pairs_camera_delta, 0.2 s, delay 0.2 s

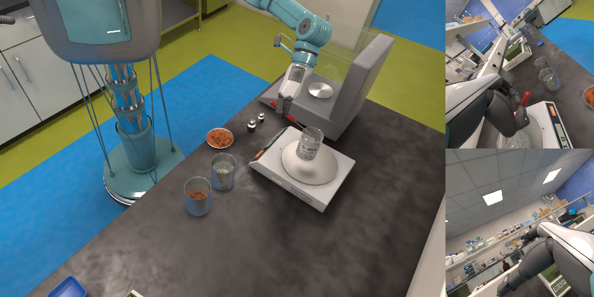R -429 -231 560, 99 8 11, 6 47 -88, 96, tips 15 -12 123, 21 106 124, 4 106 125. L 162 -99 841, -9 67 74, 34 -67 65, 1, tips 18 -34 107, 19 -55 108, 7 -45 65. Camera 780, 4 -64 -76

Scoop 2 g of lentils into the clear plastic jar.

L: position x=+11 y=-5 z=-12 rotation rx=+3.8 ry=-8.0 rz=+6.4 grip=-1 thumb thumb_x=+1 thumb_y=-5 thumb_z=-2 index index_x=+1 index_y=+7 index_z=-4 middle middle_x=+0 middle_y=+0 middle_z=-1
